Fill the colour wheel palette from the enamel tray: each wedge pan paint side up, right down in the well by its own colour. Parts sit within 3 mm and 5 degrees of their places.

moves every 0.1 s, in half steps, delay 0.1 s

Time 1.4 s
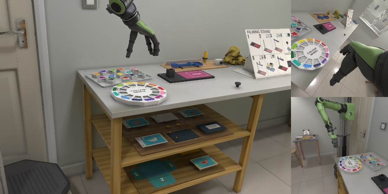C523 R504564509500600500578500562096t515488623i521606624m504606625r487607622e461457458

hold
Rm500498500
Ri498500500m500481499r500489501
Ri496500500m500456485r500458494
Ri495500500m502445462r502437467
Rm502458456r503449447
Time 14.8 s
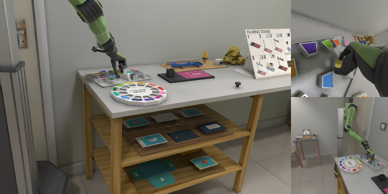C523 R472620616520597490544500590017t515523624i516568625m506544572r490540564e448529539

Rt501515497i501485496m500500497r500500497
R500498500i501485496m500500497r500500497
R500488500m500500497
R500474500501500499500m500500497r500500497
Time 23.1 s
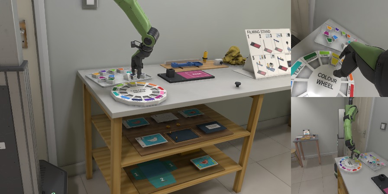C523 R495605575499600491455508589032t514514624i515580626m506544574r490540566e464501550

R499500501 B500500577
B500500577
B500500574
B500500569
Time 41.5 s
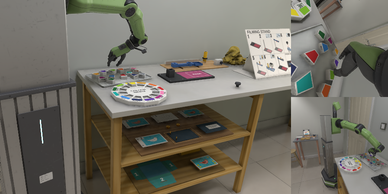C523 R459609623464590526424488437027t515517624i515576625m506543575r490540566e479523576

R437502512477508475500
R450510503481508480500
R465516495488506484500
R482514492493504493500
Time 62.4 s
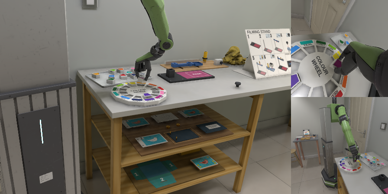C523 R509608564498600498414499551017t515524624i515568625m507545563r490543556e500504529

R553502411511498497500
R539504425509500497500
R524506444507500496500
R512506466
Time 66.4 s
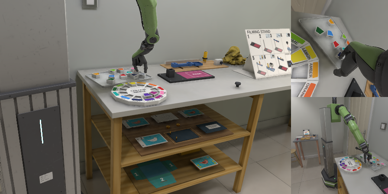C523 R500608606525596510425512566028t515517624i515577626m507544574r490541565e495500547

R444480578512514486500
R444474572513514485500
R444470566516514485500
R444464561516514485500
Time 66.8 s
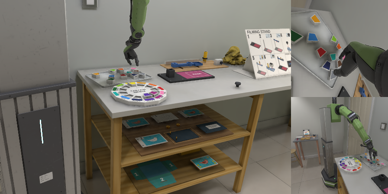C523 R488603622536592516434513574028t515517624i515577626m507544574r490541565e492496555

R445458558517514486500
R446452554519514488500
R446448548519514488500
R448444544519512488500
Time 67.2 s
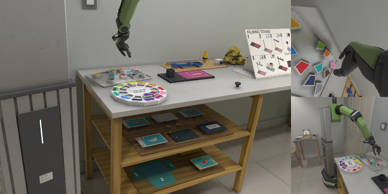C523 R477593633547585523444509582028t515517624i515577626m507544574r490541565e489491562

R458450531517510489500
R471460522513508493500
R484476512507506496500
R491488505504502499500
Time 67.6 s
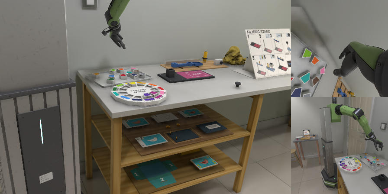C523 R471584639553580527449504586028t515517624i515577626m507544574r490541565e487488566

R496496501
hold
R500500500
hold
hold
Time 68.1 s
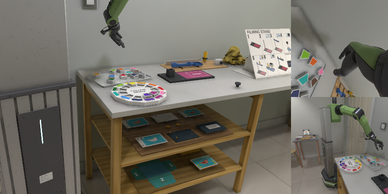C523 R470584639553580528449504586028t515517624i515577626m507544574r490541565e487488566

R500506500e501512499
R500520500e501524499
R500536500e503544494
R499548501e508568482
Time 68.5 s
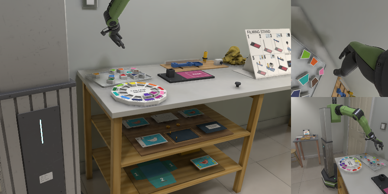C523 R470588639553580528449503586028t515517624i515577626m507544574r490541565e488493565

R499552501e509574478
R500548500e503558489
R499544501e500548497
R499544501e501548499
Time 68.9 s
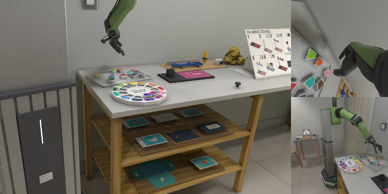C523 R470597639553580529449503586028t515517624i515577626m507544574r490541565e488506563

R499544501e500548497
R499542501e500544500
R500542500499502499500e500540503
R500540500e498534507
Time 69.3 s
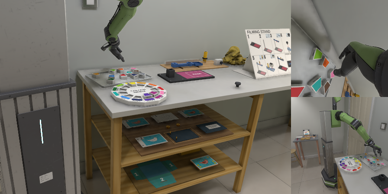C523 R470607639553580529449503586028t515517624i515577626m507544574r490541565e488515563

R499534501e492514521
R497522500e491502522
Re495498510
hold
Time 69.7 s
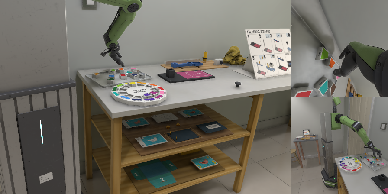C523 R470613639554580528450503586028t515517624i515577626m507544574r490541565e487517566

hold
hold
hold
R501514501498496504500
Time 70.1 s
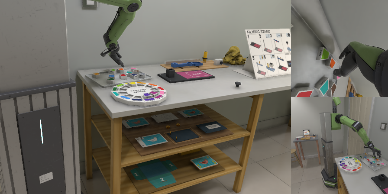C523 R470613639554580528450503586028t515517624i515577626m507544574r490541565e487517566

R503526500497492508500
R504528499498494510500
R501524499498496510500
R500518500500498508500
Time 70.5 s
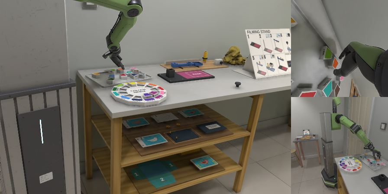C523 R471617639548583529446502584028t515517624i515577626m507544574r490541565e489525560

R500512500t500504500i500495500
R499506501t500508500i500491500
Rt500505499i500495499
Rt500502500i500497500
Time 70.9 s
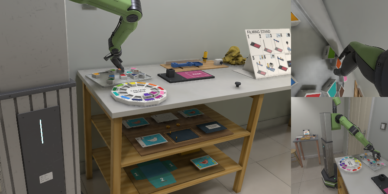C523 R470620639545584529446500584020t515522624i515571626m507544574r490541565e489528558

R500500500i500497500
Rt500506499i501491498m500500499r500500499
Rt501512498i502486497m500500497r500500497
Rt501514497i502486496
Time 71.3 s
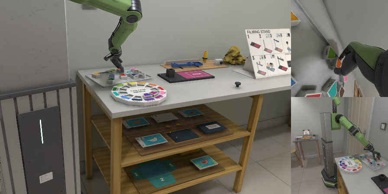C523 R470620639545584529446500584018t515523624i515568625m507544573r490541565e489528558

Rt501515497m500500497r500500497
Ri501487497m500500497r500500497
R499490499m500500497e500490500
R499476499m500500497r500501497e500476500
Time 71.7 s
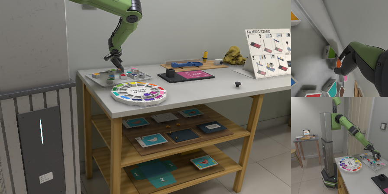C523 R470620639545584529446500584017t515523624i515568625m507544569r490541561e489527559

R500466500e500468500
R500470500m500500497r500501497e500472497
Re500486497
Rm500500497r500501498
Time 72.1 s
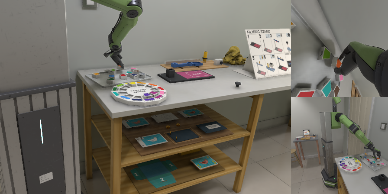C523 R470614639545584529446500584017t515524624i515568625m507544566r490542558e489522558

hold
hold
R499498499m500501499r500501499
R496496498
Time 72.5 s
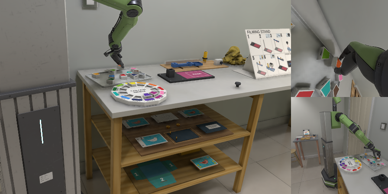C523 R470614639545584529446500584017t515524624i515568625m507544564r490543556e489522559

R480488497500502500500
R459478492501506501500
R434474477503512506500
R418476459504516510500
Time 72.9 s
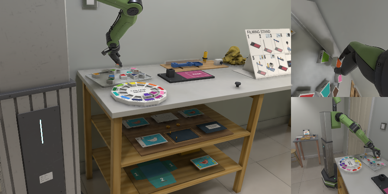C523 R465611638545584529448499585017t515524624i515568625m507545563r490543556e489519561

R415484445503516511500
R420492435500516514500
R424496428498518518500
R426498427495518518500
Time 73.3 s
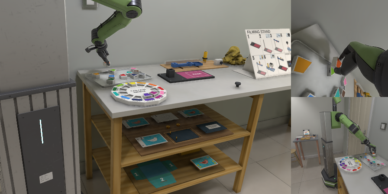C523 R447608626540588524459493591017t515524624i515568625m507545563r490543556e489527555

R429498427494518520500
R430500426492518521500
R431500424489518521500
R430500423488520519500
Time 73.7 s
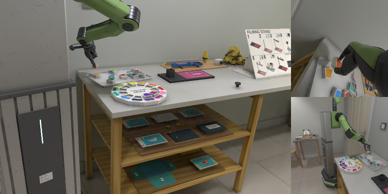C523 R430608607528595514475493597017t515524624i515568625m507545563r490543556e487542545

R431500424487520521500
R431500424485518522500
R431500424484518524500
R430498426481520524500
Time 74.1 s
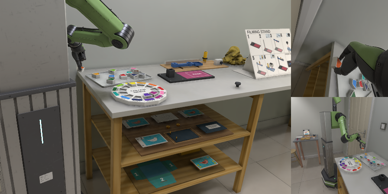C523 R415608591513599501490501599017t515524624i515568625m507545563r490543556e478559532

R429496427480520522500
R429496427478518523500
R430494429478518523500
R434492433478518523500
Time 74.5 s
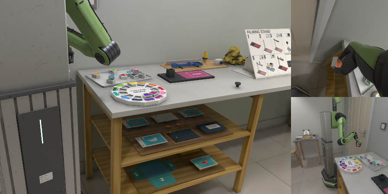C523 R401607577498599487501513599017t515524624i515568625m507545563r490543556e462572518

R446492446481514518500
R460492461485510514500
R475496477491506508500
R488498487496502504500
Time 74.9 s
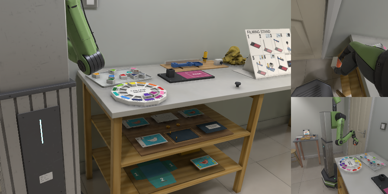C523 R391605566484596476508526596017t515524624i515568625m507545563r490543556e452577511

hold
hold
hold
B500500499
B500500496
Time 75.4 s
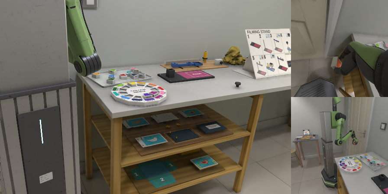C523 R390605565483595475508527596017t515524624i515568625m507545563r490543556e451578510

B500500493
B500500488
B500500484
B500500480
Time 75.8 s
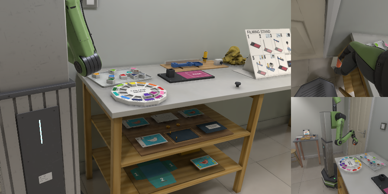C523 R393605566482595475511527596017t515524624i515568625m507545563r490543556e452578508

B500500477
B500500473
B500500470
R501500499500502500500 B500500466
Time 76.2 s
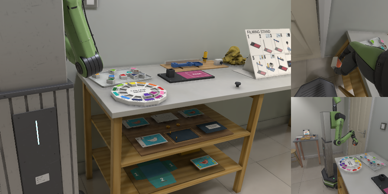C523 R399605566481595477517527595017t515524624i515568625m507545563r490543556e455578504

B500500462
B500500458
B500500455
B500500452
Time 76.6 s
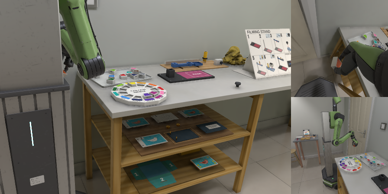C523 R410605565478595479529527592017t515524624i515568625m507545563r490543556e458578497

B500500449
B500500445
B500500442
B500500439
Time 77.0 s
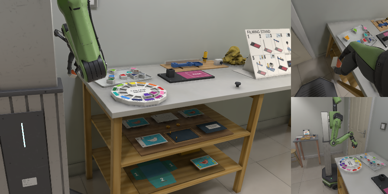C523 R424605563475595483543527586017t515524624i515568625m507545563r490543556e461578488

B500500437
B500500434
B500500431
B500500428
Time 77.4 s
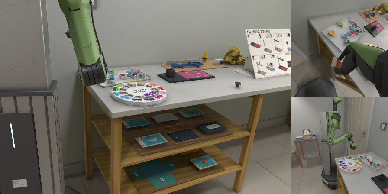C523 R442605555472595488560527575017t515524624i515568625m507545563r490543556e463578476

B500500426
B500500424
B500500423
B500500420
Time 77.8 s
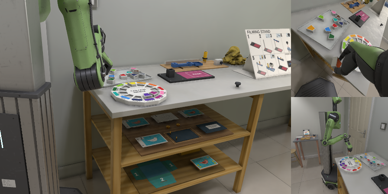C523 R457605546470595494574527562017t515524624i515568625m507545563r490543556e462578461

B500500418
B500500417
B500500415
B500500414
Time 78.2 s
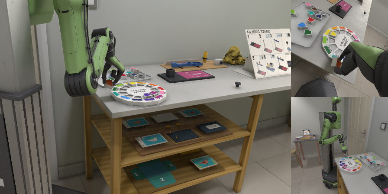C523 R473605530469595502587527542017t515524624i515568625m507545563r490543556e457578447

B500500412
B500500412
B500500411
B500500410
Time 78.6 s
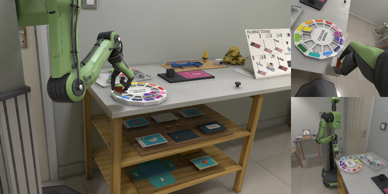C523 R485605509471595509594527519017t515524624i515568625m507545563r490543556e448578433

B500500410
B500500409
B500500409
B500500409
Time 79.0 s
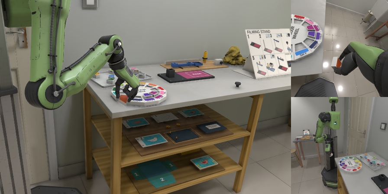C523 R491605485474595517596527493017t515524624i515568625m507545563r490543556e436578422

Rt500514497 B500500409
B500500410
B500500411
B500500411
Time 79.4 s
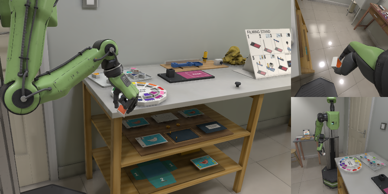C523 R491605461480595523591527468017t514524624i515568625m507545563r490543556e421578414

B500500412
B500500413
B500500415
B500500416
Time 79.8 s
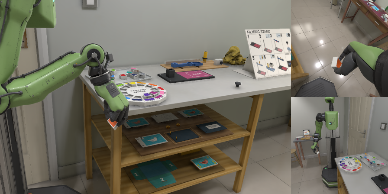C523 R484605435487595528578527443017t514524624i515568625m507545563r490543556e405578411

B500500417
B500500420
B500500422
B500500424
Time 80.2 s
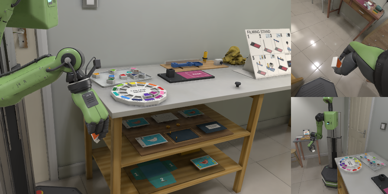C523 R474605418493595530564527428017t514524624i515568625m507545563r490543556e390578411

B500500425
B500500429
B500500431
B500500433
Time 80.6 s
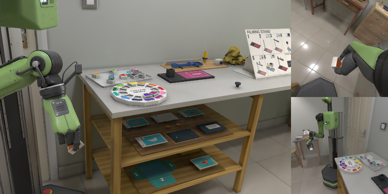C523 R460605404500595531547527416017t514524624i515568625m507545563r490543556e377578415

B500500436
B500500439
B500500442
B500500445
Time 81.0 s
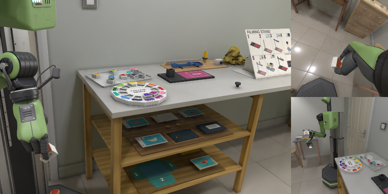C523 R446605394506595530531527409017t514524624i515568625m507545563r490543556e367578420

B500500449
Rt502515497 B500500452
B500500455
B500500458
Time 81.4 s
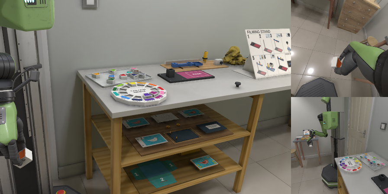C523 R434605387510595529517527405017t514524624i515568625m507545563r490543556e359578425

B500500462
B500500466
B500500470
B500500473
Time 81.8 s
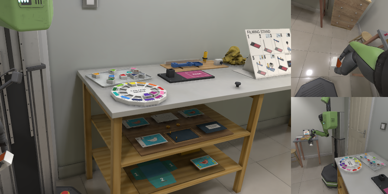C523 R424605384513595528506527404017t515524624i515568625m507545563r490543556e354578430

B500500476
B500500480
B500500484
R503500500 B500500489
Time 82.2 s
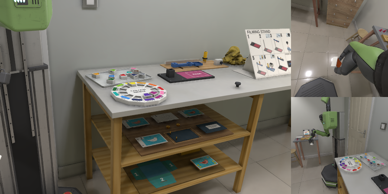C523 R418605383515595527500527404017t515524624i515568625m507545563r490543556e352578433

B500500493
B500500497
B495500499
B484500500
